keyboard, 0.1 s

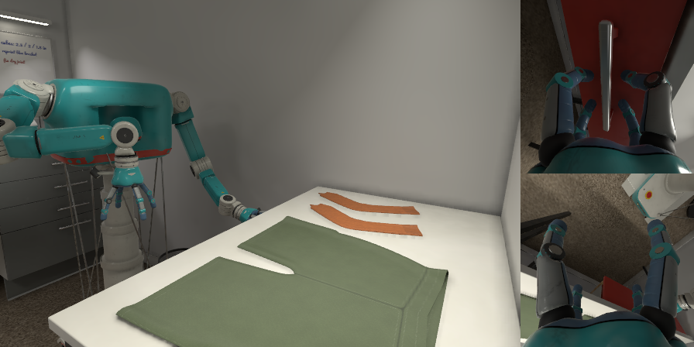R -363 301 875, 0 100 0, 66 0 75, 126, tips 0 -73 123, 72 0 123, 0 72 123, -72 0 123. L 43 472 1175, 81 26 -53, 54 -68 49, 54, tips 0 34 123, 34 0 123, 0 -34 123, -34 0 123. Base. Camera 1177, 0 21 98, 100 -2 0

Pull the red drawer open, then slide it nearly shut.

L> x9
